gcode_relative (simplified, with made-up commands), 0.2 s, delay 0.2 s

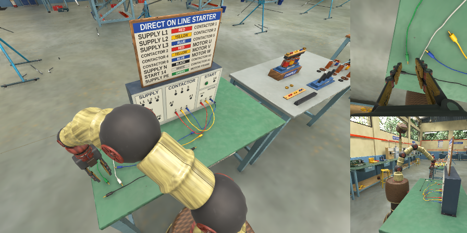R 474 352 74, -15 -6 -99, 40 -92 0, 42. Base. Head -25 46. Camera 50 162 802, 62 -30 -72, -43 -90 1

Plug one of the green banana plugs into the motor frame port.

G91 G1 X6.3 Y6.4 Z-21.6 A0.0 B0.0 C0.0 S20.8
